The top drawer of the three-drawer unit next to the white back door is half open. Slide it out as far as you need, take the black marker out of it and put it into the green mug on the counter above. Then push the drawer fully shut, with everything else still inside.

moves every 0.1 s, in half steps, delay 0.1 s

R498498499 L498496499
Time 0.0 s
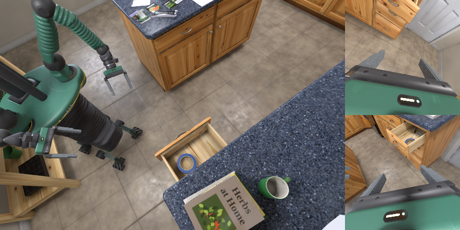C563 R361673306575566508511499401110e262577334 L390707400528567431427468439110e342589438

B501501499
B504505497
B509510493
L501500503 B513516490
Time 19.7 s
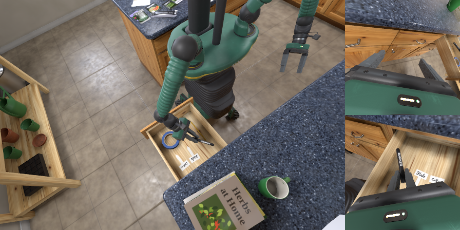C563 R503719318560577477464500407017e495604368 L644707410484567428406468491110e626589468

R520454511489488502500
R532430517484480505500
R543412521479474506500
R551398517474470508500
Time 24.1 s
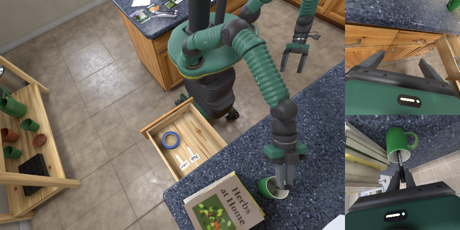C563 R573664256510565425599500513017e540604380 L644707410484567428406468491110e626589468

R497534503
R497526503
R497520501500500500511
R497508501
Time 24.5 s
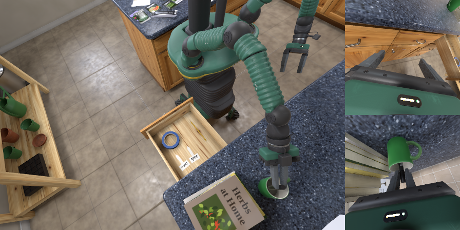C563 R573673257510565425599500513017e542606379 L644707410484567428406468491110e626589468

hold
hold
hold
hold
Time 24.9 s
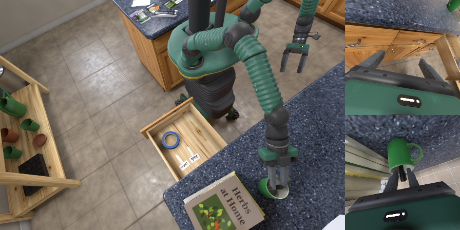C563 R573674257510565425599500513028e542606379 L644707410484567428406468491110e626589468

hold
R496480511
R495458526
R492442548503494497500
R489442570509488492493
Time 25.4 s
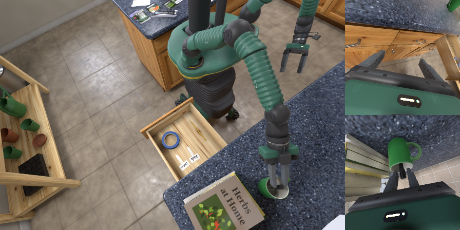C563 R573671259510565425599500513028e541603382 L644707410484567428406468491110e626589468

R484472596517476487500
R482506614525466481488
R481520618529462478500e378454517
R479524617529462476495e391472516 L496496499
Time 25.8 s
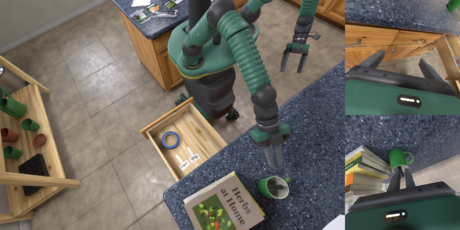C563 R570665278527571435595490528016e523589390 L645707410484567428406468491110e626589468

R464530610532468475500e405484512
R444532601532478473500e420490511
R425534582531492472500
R410536564528504474497
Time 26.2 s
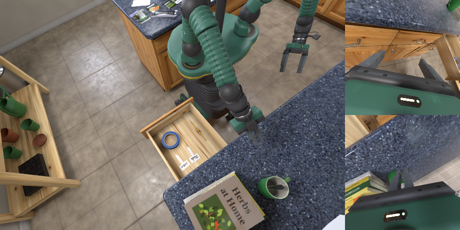C563 R562672301551575459584467542011e503584394 L644707410484567428406468491110e626589468

R398538544527516477500
R391538528526524479500
R387538521525528481500
R386538518524530485500
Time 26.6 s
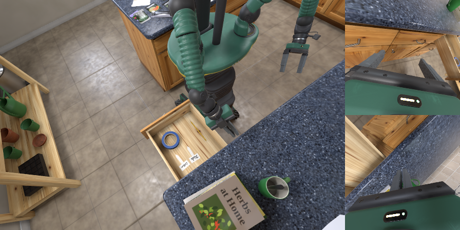C563 R542680311560573466580446526006e493584396 L644707410484567428406468491110e626589468

R385536522523532487500
R387536529522532486494
R390532537519530487500
R394530544517528489500
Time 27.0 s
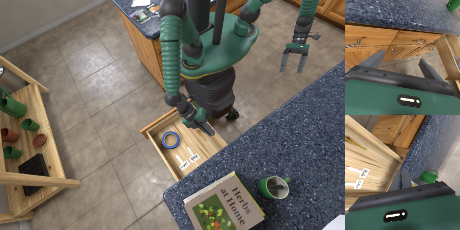C563 R518688315560572465576435497004e485585395 L644707410484567428406468491110e626589468

R397528554513526492500
R399528561513524492500
R405524569511522493500
R409522575510520495500
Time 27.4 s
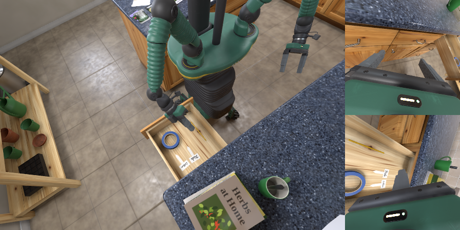C563 R495695326558571460568431476000e478587398 L644707410484567428406468491110e626589468

R413518580508518496500
R416518585505516498500
R418516586505516498500
R419516589505516498500
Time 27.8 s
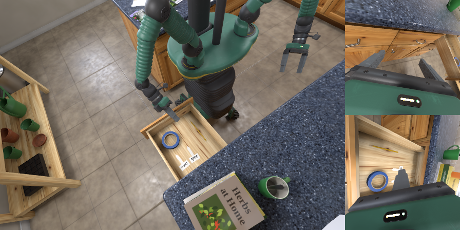C563 R476700342555571456561430463000e472587403 L644707410484567428406468491110e627589468

R419516589505516498500
R420518587505514498500
R424530586505514498500
R435546579505514498500
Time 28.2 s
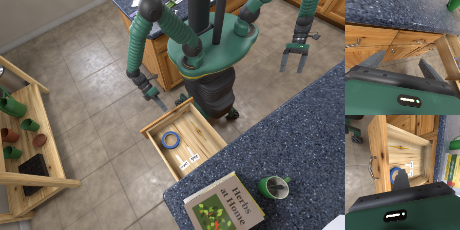C563 R459704361551571451554430453000e464590409 L644707410484567428406468491110e627589468

R464570555504512499500
R497588528504510501500e443546506
R518582504503506503500
R524562491503504503500
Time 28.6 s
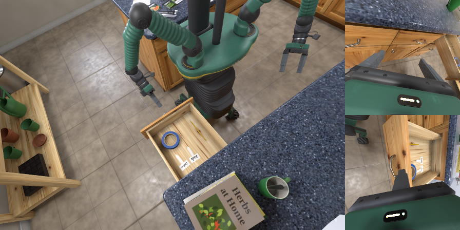C563 R451718373547572449548430447000e451598411 L644707410484567428406468491110e626589468

R523536482
R522516478
R513504486
hold
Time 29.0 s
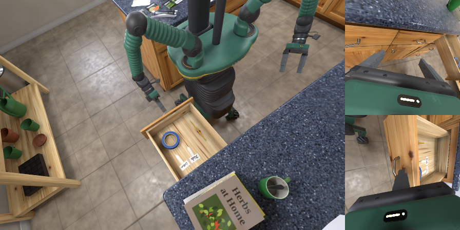C563 R456728369546573449548431445000e447604409 L644707410485567428406468491110e626589468

hold
hold
hold
R502496501
R504496499
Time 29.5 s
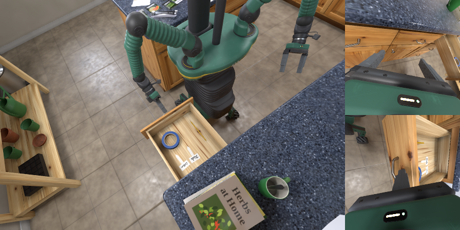C563 R456728369545573449548432445000e447603409 L644707410485567428406468491110e626589468

hold
hold
hold
R508498490
R517498476
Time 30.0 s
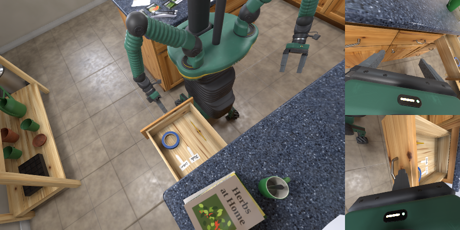C563 R457728368545573449548432445000e447603409 L644707410485567428406468491110e626589468

R527498465
R533498454
R542498438
R551498424
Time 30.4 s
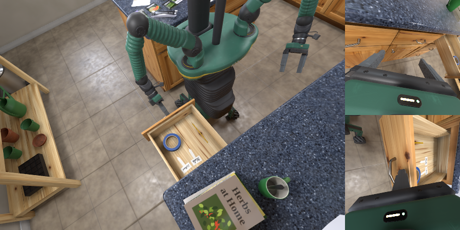C563 R461728361545573449548432445000e449603406 L644707410485567428406468491110e626589468

R559498414
R560496411
R561496409
R561496409
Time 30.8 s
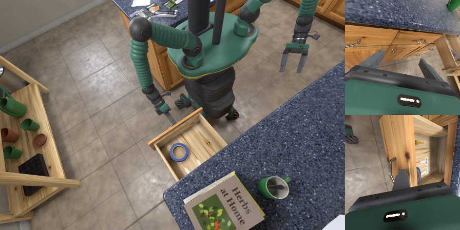C563 R473728344545573449548432445000e452603398 L644707410485567428406468491110e626589468

R561496409
R561496409
R561496409
R560496411
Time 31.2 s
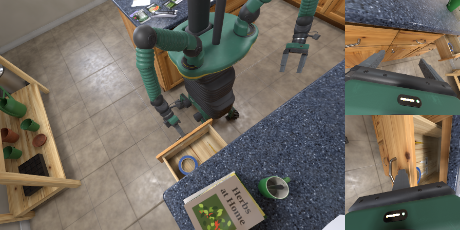C563 R486728325545574449548432445000e457605388 L644707410485567428406468491110e626589468

R560496411
R560496411
R559496413
R556496418
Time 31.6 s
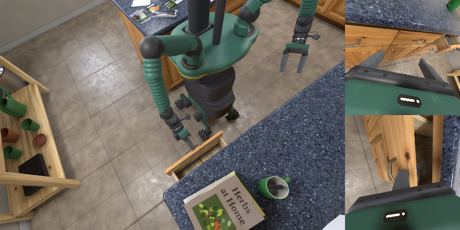C563 R498728305545573449548432445000e463609377 L644707410485567428406468491110e626589468

R547496430
R536496443
R527496458
R516496472
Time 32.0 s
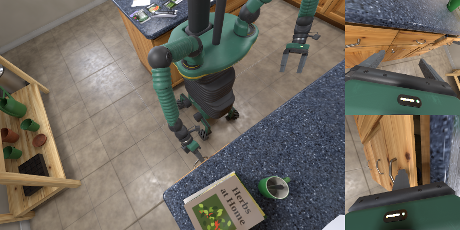C563 R509728290545573449548432445000e471614368 L644707410485567428406468491110e626589468

R506496487
hold
hold
hold
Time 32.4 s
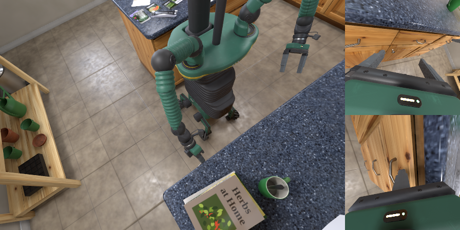C563 R512728286545573449548432445000e473615366 L644707410485567428406468491110e626589468

R499496502
R502496501
R503496499499500502500
R503496497
R504496495
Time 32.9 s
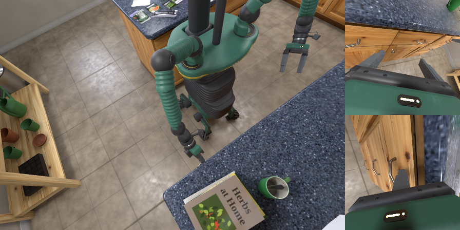C563 R511728286545573449548432445000e473615366 L644707410485567428406468491110e626589468

R504496495
R503496497
R503496497
R504496495
